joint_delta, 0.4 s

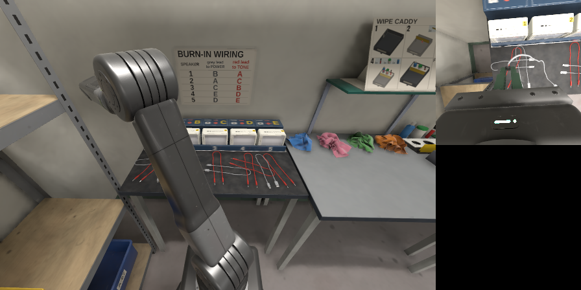R joints -50 34 62 -15 71 51, 541 387 252, 34 1 -94, 5 -100 0, 11. Torso joints 368. Base. Head 3 38. Camera -83 6 623, 79 4 -62, 5 -100 0

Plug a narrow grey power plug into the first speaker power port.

R522594480365346577490 B500500500
